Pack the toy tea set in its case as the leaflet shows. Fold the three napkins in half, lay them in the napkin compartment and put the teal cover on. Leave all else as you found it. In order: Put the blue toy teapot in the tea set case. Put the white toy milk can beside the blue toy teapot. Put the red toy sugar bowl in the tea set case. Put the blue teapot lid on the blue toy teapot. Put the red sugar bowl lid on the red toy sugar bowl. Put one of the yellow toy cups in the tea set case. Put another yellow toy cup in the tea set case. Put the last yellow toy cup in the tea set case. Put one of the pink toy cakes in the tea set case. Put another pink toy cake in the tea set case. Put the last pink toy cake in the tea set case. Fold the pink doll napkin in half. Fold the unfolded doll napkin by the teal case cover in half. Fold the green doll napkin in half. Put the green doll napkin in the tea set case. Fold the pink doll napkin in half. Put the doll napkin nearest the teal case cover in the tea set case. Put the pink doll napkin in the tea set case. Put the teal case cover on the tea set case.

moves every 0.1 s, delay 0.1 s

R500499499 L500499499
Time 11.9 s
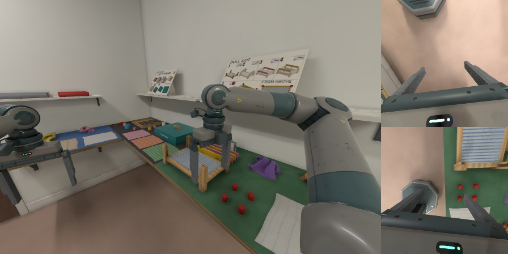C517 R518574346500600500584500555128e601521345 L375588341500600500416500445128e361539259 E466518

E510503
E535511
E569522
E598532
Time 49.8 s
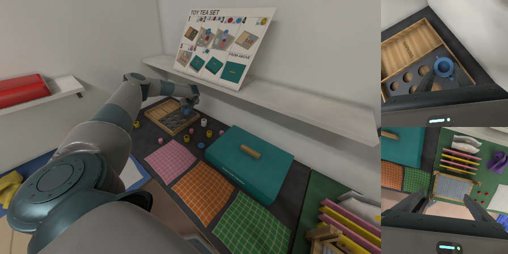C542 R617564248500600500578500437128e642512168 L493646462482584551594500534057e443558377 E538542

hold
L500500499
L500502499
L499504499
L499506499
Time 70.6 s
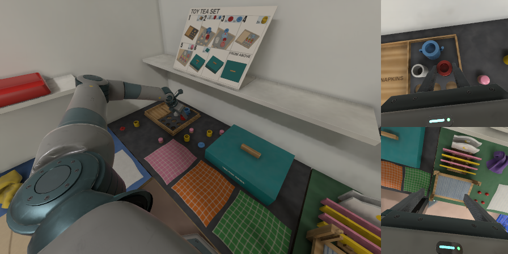C542 R617563248500600500578500437128e642511169 L489646443533587537574500433047e406555367 E538542

L500507499e507500504
L500506499
L500503499
L500502499
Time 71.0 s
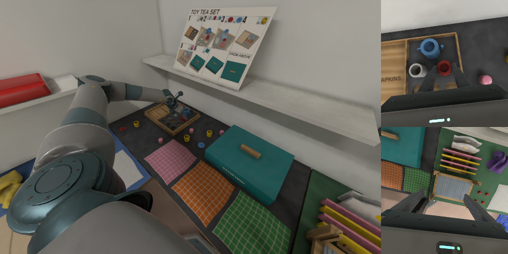C542 R617563248500600500578500437128e642511169 L489650443533587537574500433047e407556367 E538542

hold
hold
hold
L500499499500501500510
L500499499500501500507
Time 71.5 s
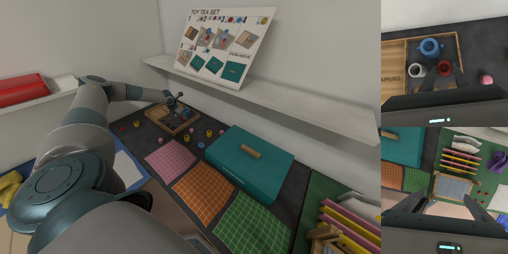C542 R617563248500600500578500437128e642511169 L489650443533587537574500433047e408556367 E538542

hold
hold
hold
L499498499
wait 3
L499494497
L497488494501499500500
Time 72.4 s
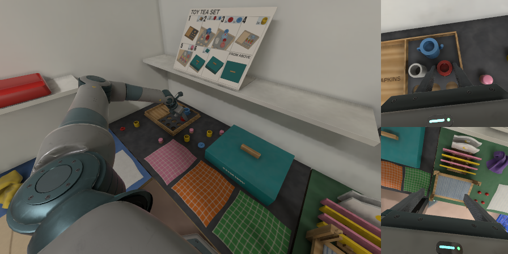C542 R617563248500600500578500437128e643511169 L489650443534587537574500433054e407556367 E538542

L494479491
L493475487500499500497
L498479477500499500500
L506486467501499500497
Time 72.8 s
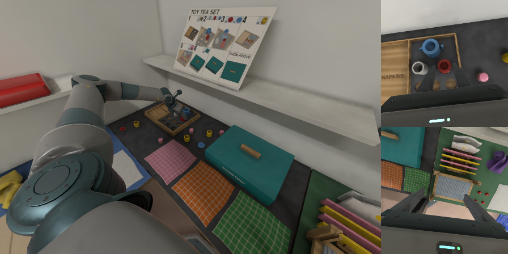C542 R617563248500600500578500437128e642511169 L487645440533586538574500433051e403555365 E538542

L514492457501498499500
L517495453501498499497
L519496451501498499500
L518497451501498499496
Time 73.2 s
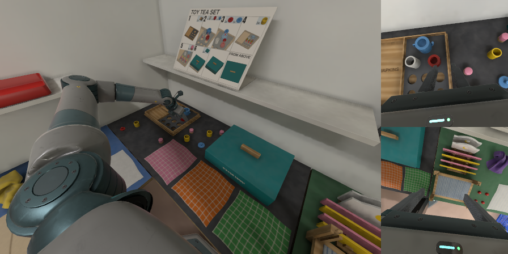C542 R617563249500600500578500437128e643511169 L491641427533586539576501435045e398554362 E538542

L518497451501498498500e499501500
L519497452502498498500e503500502
L521499453
L524501453501500499496
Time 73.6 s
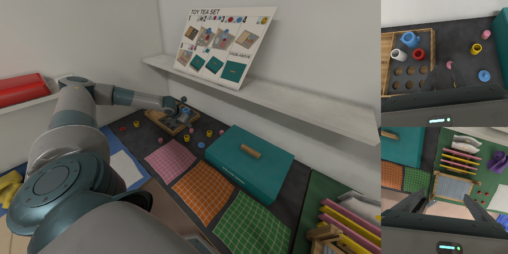C542 R617563249500600500578500437128e643511169 L497640409533584542578501437041e397555361 E538542

L526504455
L528506457
L529508457e535506518
L529507459499500500497e538506518
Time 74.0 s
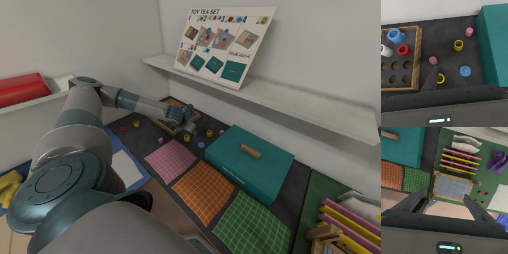C541 R617563249500600500578500437128e642511169 L507642391534584543578501437037e406557367 E538542

L525505465e536504516
L519504473
L510503483500500500500
hold
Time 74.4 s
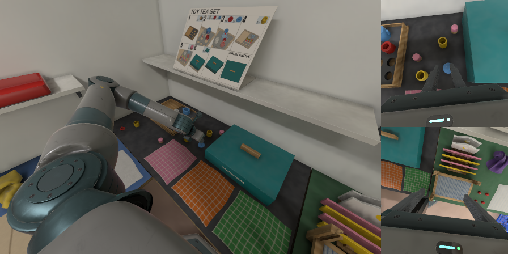C541 R617563249500600500578500437128e642511169 L515643380534584543578500438034e414558370 E538542

hold
hold
hold
hold
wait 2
